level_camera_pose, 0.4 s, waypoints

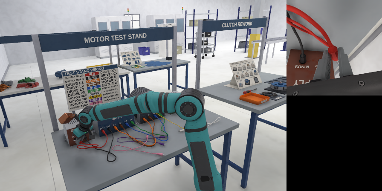R -420 636 1024, -44 86 24, -49 -1 -87, 15. Base. Camera 735, -2 33 94, 100 5 0
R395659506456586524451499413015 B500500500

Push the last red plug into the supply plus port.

R387668518473586544415500447000
